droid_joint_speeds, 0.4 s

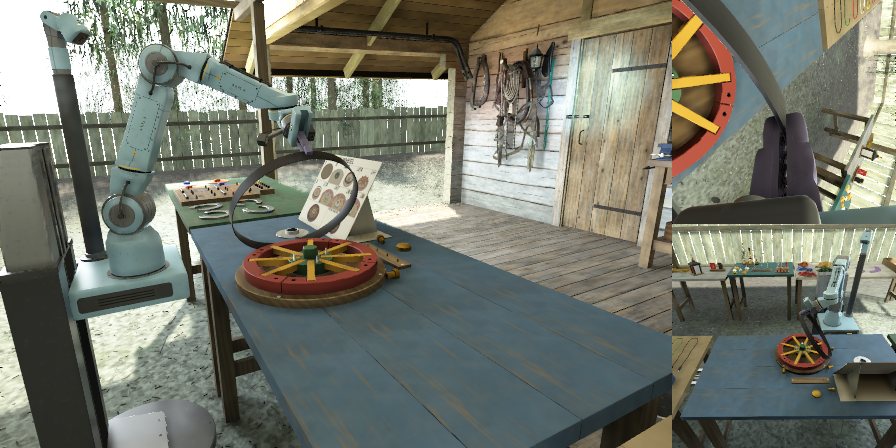R joints 19 15 -3 102 -79 66 -6, 479 -321 329, 1 -80 -60, -2 -60 80, 2. Torso joints 509. Base. Camera 94 -1268 413, 42 87 -25, 90 -44 -3

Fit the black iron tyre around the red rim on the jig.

[0.64, 0.32, 0.21, -0.30, 0.82, -0.40, -0.61, 1.00, -0.001, 0.000, 0.000, 0.000]
